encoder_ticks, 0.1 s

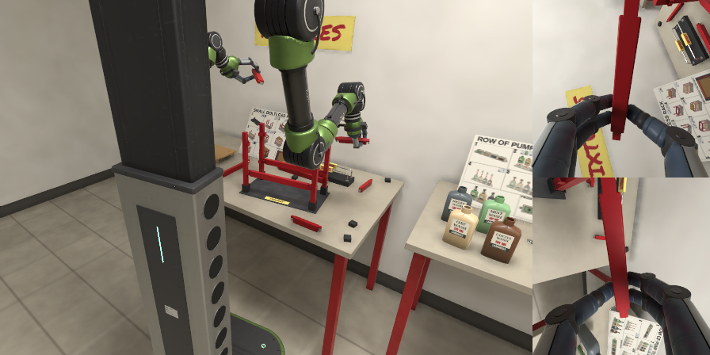R joints 9 12 105 -10 -110 -8, 620 -334 1058, 70 -18 -69, 71 6 70, 10, tips 0 -14 144, 12 12 147, -12 13 146. L joints 5 15 130 17 -110 -43, 609 146 1287, 75 -61 -26, -2 38 -92, 10, tips 0 12 144, 12 -15 146, -12 -15 146. Torso joints 761. Base. Camera -633 -518 1477, 81 39 -44, 44 -90 1
2151,2183,3240,1937,795,1954,10,0,-14,144,12,12,147,-12,13,146,2110,2222,3529,2241,793,1560,10,0,12,144,12,-15,146,-12,-15,146,761,0,0,2048

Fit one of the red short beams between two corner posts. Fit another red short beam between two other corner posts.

2150,2186,3203,1984,797,2073,0,0,10,132,12,-11,135,-12,-9,135,2111,2181,3509,2236,802,1717,0,0,-10,133,12,7,135,-12,5,137,761,0,0,2048
